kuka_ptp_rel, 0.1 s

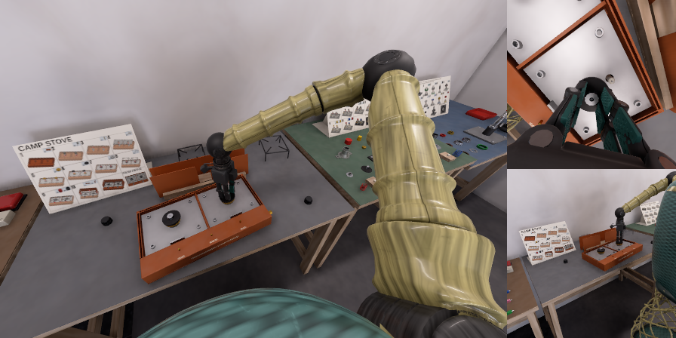R joints 114 33 55 116 -80 -63 -156, 639 -74 105, 0 0 -100, 78 -63 0, 28. Torso joints 678. Base. Head -18 43. Camera 130 -26 692, 70 -23 -68, -31 -95 0

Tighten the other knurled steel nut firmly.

PTP_REL {A1 0.63, A2 -0.41, A3 -0.56, A4 -0.08, A5 0.58, A6 0.47, A7 10.63}
GRIP(16.6)
SET_torso({t1 -2.0})
